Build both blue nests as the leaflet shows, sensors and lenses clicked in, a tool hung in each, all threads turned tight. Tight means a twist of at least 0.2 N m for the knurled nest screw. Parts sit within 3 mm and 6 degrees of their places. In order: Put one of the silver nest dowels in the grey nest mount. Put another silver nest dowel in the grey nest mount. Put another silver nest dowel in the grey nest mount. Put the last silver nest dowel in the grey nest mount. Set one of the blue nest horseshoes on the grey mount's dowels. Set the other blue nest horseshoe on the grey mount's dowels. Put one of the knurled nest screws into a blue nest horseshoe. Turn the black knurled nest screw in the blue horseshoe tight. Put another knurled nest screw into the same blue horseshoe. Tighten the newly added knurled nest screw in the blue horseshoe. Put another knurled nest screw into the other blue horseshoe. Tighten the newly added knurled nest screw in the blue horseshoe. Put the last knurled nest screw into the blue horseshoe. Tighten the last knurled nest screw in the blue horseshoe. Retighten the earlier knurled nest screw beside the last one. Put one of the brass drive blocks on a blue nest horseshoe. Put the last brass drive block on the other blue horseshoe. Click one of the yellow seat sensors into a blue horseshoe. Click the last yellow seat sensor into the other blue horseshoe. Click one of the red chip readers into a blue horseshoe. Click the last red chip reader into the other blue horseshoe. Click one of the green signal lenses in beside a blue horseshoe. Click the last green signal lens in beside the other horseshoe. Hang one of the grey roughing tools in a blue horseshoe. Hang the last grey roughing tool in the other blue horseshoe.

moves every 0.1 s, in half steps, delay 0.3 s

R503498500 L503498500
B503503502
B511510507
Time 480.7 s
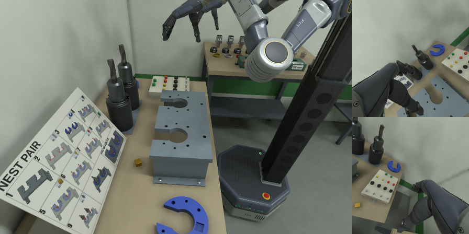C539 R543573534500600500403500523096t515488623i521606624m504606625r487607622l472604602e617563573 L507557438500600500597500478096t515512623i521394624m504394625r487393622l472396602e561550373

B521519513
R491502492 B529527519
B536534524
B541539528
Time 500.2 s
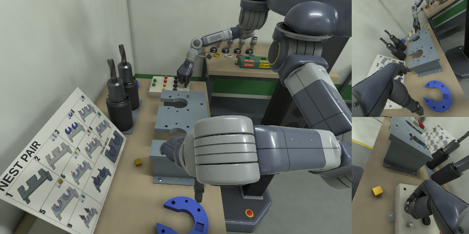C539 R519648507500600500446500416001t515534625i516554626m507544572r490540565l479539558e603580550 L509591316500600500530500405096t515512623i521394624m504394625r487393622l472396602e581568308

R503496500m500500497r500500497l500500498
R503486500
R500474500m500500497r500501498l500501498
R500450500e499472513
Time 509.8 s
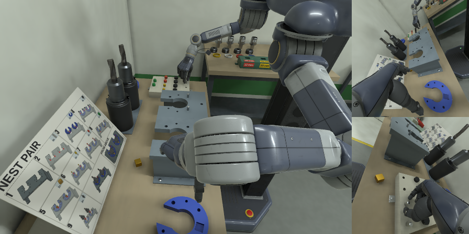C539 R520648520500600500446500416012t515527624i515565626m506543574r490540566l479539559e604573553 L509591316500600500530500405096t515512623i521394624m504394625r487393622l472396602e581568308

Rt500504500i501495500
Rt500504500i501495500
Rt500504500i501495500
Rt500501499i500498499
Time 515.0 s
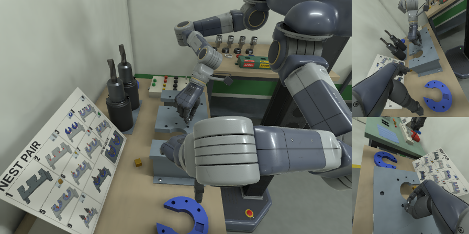C539 R515621395500600500433500426000t515535624i516556625m506545564r490541558l478541552e514570491 L509591316500600500530500405096t515512623i521394624m504394625r487393622l472396602e581568308

R501512501
R501512501
R501514501
R501514501
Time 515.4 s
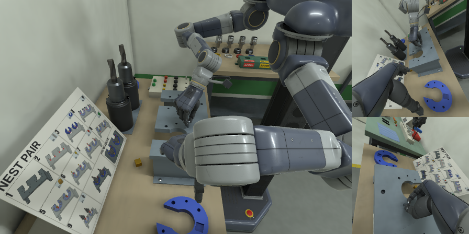C539 R515624395500600500433500426000t515535624i516556625m506545564r490541558l478541552e514572492 L509591316500600500530500405096t515512623i521394624m504394625r487393622l472396602e581568308

hold
hold
hold
Rt501503499i500497499
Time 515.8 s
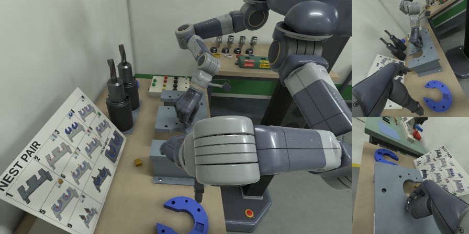C539 R515626395500600500432500426000t515535624i516555625m506545564r490541558l478541552e515573492 L509591316500600500530500405096t515512623i521394624m504394625r487393622l472396602e581568308

Rt500499500i500499500
Rt500499500i500502500
R503500503t500498500i500503500
Rt500497500i499504500
Rt500492500i499510500m500500502r500500502l500500502
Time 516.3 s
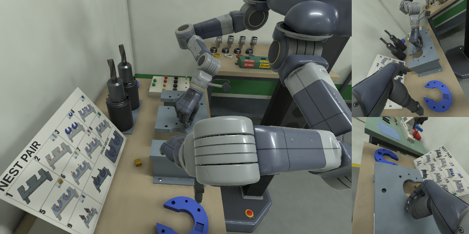C539 R515626395500600500433500426002t515534624i516556625m506545564r490541558l478541552e515573492 L509591316500600500530500405096t515512623i521394624m504394625r487393622l472396602e581568308

Rt500491500i499516500m500498504r500500503l500500503
Ri499516499m500499503r500500504l500500503
Rt500496500i499513499m500498505r500500504l501498504
Ri499503500m500500506
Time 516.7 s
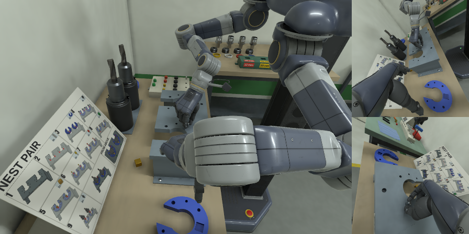C539 R515626395500600500433500426010t515528624i516562625m506545565r490541559l478541553e515573492 L509591316500600500530500405096t515512623i521394624m504394625r487393622l472396602e581568308

Ri500497501m500500506r500500502l501499503
Ri500495501r500500502l500500502
R501492501i500496500
R501478501r500499501
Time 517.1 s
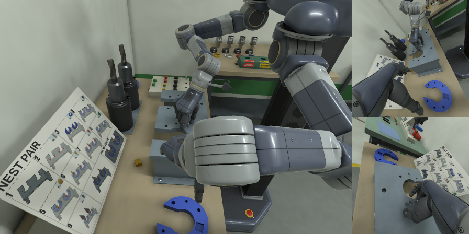C539 R515626395500600500433500426021t515523624i514576625m506543572r490541564l479539558e515573492 L509591316500600500530500405096t515512623i521394624m504394625r487393622l472396602e581568308

R503468517r500499501e493480513
R504464545500496500500i500499500e498476542
R506472575500494500500e508482575
R507486596500494500500e523490600
